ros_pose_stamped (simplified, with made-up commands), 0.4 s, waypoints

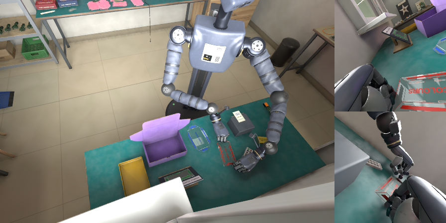R 505 171 791, 27 23 -93, 77 53 36, 0, tips 21 44 80, 17 49 125, 6 44 74, -10 41 66, -22 39 60. L 656 238 791, 14 -36 -92, -69 64 -35, 0, tips 22 -44 80, 18 -47 124, 6 -44 74, -10 -40 66, -22 -39 60. Base. Camera 1010 -158 1784, -54 -5 -84, -18 98 6
right_pose: {position: {x: 0.5046, y: 0.1713, z: 0.7907}, orientation: {x: 0.452, y: 0.873, z: 0.168, w: 0.070}}
right_gripper: {position: 0.0000}
right_thumb: {thumb_x: 0.0209, thumb_y: 0.0440, thumb_z: 0.0803}
right_index: {index_x: 0.0170, index_y: 0.0494, index_z: 0.1250}
right_middle: {middle_x: 0.0061, middle_y: 0.0437, middle_z: 0.0745}
right_ring: {ring_x: -0.0102, ring_y: 0.0407, ring_z: 0.0660}
right_little: {little_x: -0.0222, little_y: 0.0387, little_z: 0.0598}
left_pose: {position: {x: 0.6560, y: 0.2378, z: 0.7908}, orientation: {x: 0.381, y: -0.904, z: 0.194, w: 0.006}}
left_gripper: {position: 0.0000}
left_thumb: {thumb_x: 0.0215, thumb_y: -0.0437, thumb_z: 0.0805}
left_index: {index_x: 0.0175, index_y: -0.0467, index_z: 0.1242}
left_middle: {middle_x: 0.0058, middle_y: -0.0437, middle_z: 0.0744}
left_ring: {ring_x: -0.0099, ring_y: -0.0405, ring_z: 0.0662}
left_little: {little_x: -0.0222, little_y: -0.0387, little_z: 0.0598}
base: {forward: 0.0000, left: 0.0000, turn_left: 0.000}

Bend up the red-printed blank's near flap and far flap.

right_pose: {position: {x: 0.5068, y: 0.1703, z: 0.7881}, orientation: {x: 0.455, y: 0.874, z: 0.158, w: 0.068}}
right_thumb: {thumb_x: 0.0214, thumb_y: 0.0441, thumb_z: 0.0805}
right_index: {index_x: 0.0159, index_y: 0.0552, index_z: 0.1261}
right_middle: {middle_x: 0.0061, middle_y: 0.0435, middle_z: 0.0748}
right_ring: {ring_x: -0.0103, ring_y: 0.0407, ring_z: 0.0659}
right_little: {little_x: -0.0225, little_y: 0.0390, little_z: 0.0592}
left_pose: {position: {x: 0.6560, y: 0.2378, z: 0.7776}, orientation: {x: 0.380, y: -0.905, z: 0.191, w: 0.009}}
left_thumb: {thumb_x: 0.0215, thumb_y: -0.0439, thumb_z: 0.0806}
left_index: {index_x: 0.0173, index_y: -0.0477, index_z: 0.1252}
left_middle: {middle_x: 0.0058, middle_y: -0.0437, middle_z: 0.0743}
left_ring: {ring_x: -0.0099, ring_y: -0.0407, ring_z: 0.0666}
left_little: {little_x: -0.0225, little_y: -0.0390, little_z: 0.0592}
